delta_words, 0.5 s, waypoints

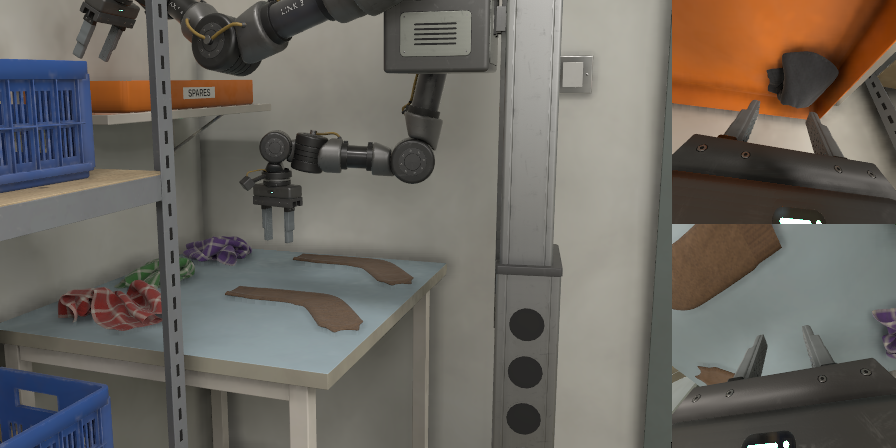R -137 354 1774, 0 100 0, -82 0 58, 50. L -491 -61 1610, -48 86 15, -40 -7 -91, 66. Base. Camera 1236, 0 18 98, 100 1 0

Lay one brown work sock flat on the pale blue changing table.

R right 1 away 2 tipaway 0 L right 1 up 1 away 4 tipaway 0 B500500370
